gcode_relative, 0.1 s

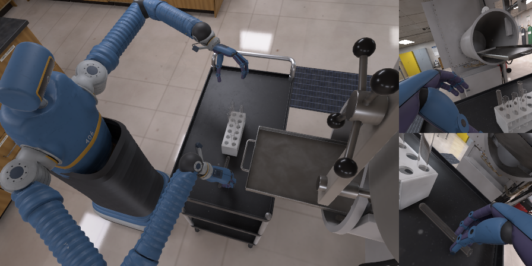R 702 10 -15, -1 10 -99, 100 10 0, 16, tips 15 23 144, 23 54 143, 6 53 142, -10 50 138. L 646 414 168, 32 -54 -78, -94 -5 -35, 98, tips 15 15 141, 23 -98 142, 6 -98 142, -10 -98 137. Camera 839 -356 1033, -24 46 -85, 95 29 -12

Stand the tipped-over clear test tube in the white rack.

T1 G91 G1 X-0.3 Y-0.9 Z2.1 A0.0 B0.0 C0.0 S0.0
T1 M100 (middle) 0.0 -1.5 -0.2
